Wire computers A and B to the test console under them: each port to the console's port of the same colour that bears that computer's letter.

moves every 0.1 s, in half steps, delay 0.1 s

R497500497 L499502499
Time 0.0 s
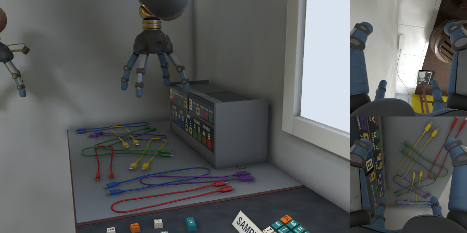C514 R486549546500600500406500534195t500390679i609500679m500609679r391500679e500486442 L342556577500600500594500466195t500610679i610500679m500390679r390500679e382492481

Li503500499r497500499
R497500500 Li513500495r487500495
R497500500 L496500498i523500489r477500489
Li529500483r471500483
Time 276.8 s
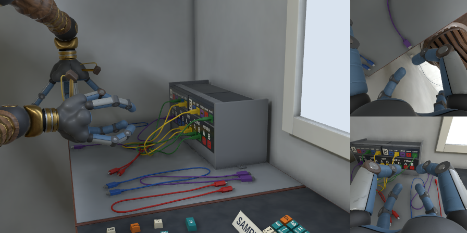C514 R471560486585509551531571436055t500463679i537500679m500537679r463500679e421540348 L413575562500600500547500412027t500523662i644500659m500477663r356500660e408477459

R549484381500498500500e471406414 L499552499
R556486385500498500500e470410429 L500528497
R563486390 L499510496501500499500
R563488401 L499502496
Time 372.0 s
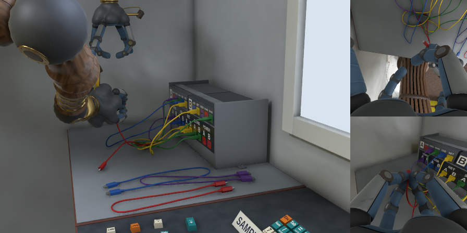C514 R458563542527517595565570469002t500488679i510500679m500510678r489500679e461504382 L451527566501600500596499472021t500520663i646500658m500480663r354500657e410454466

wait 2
R497500497 L499500496
L500498494
hold
L499500496
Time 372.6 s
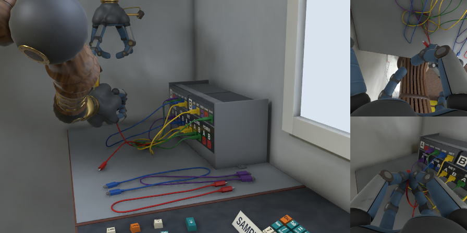C514 R457563542527517595565570469002t500488679i510500679m500510678r489500679e461504383 L451527566500600500596500472021t500520663i646500658m500480663r354500657e410454466

hold
hold
R505506487501510499500 L509496483
R512510475503522497500 L519490468500504500500
R521516461504534496500t500507496m500489494r512500493 L531490448500518500500e499492501
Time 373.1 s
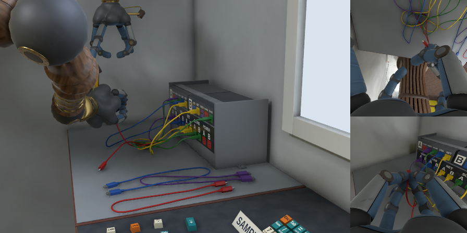C514 R458564540532517593563570466002t500488679i510500679m500510678r489500679e461504383 L452527564500600499596500472021t500520663i646500658m500480663r354500657e410454466

R529522450504544496500t500508496i487500493r513500493 L538494436500534500500e493488496
R535526441504554496500t500509495i486500492m500487492r514500492 L537506440500550500500e496496496
R540530437506560494500t500510494i484500490m500485491r516500490 L529518453500560500500e503500503
R541532436506564494500 L523524464500566500500e507496510
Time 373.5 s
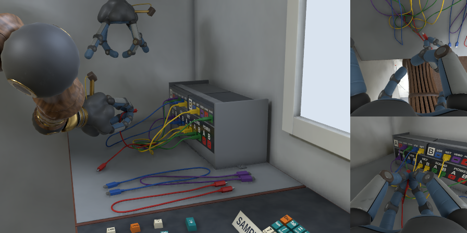C514 R466568529562512578551569449002t500488679i510500679m500510678r489500679e457516382 L460527552500600500583500445021t500520663i646500658m500480663r354500657e405453460

R542532437506564494500 L519526471500568500500e508496511
R549534444506560494500 L518526472499568499500e510496513
R558536456506552494500 L518526469499566499500e510496513
R566536479504536496500 L519526468501566499500e507502507
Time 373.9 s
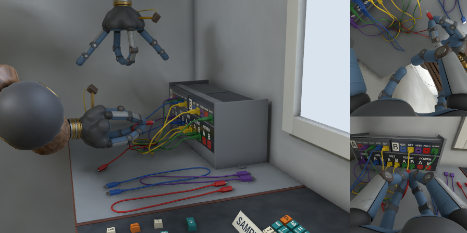C514 R478574516589507544527570434001t500488678i510500679m500509678r490500679e448537387 L464532546500600499545500411021t500520663i646500658m500480663r354500657e404453459

R569536500501520499500 L518526466501568499500e508502509
R570536513 L519526468500568500500e510502510
R569536520 L518526469500566500500e512498516
R560536520 L516526471500566500500
